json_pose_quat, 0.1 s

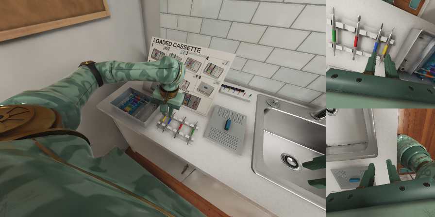R 364 -231 169, 0 0 -100, -99 -17 0, 30. L 388 194 75, 0 2 -100, -15 99 2, 20. Base. Head 34 50. Camera 128 42 465, 53 36 -77, 55 -83 0
{"right": {"position": [0.364, -0.231, 0.169], "rotation": [0.000, 0.764, -0.645, 0.003], "gripper": 0.030}, "left": {"position": [0.388, 0.194, 0.075], "rotation": [0.001, 0.073, -0.997, -0.008], "gripper": 0.020}, "base": [0.000, 0.000, 0.000], "head": [0.587, 0.874]}

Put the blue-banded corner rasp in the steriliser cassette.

{"right": {"position": [0.364, -0.230, 0.169]}, "left": {"position": [0.388, 0.178, 0.073], "rotation": [0.000, 0.028, -1.000, -0.003]}}
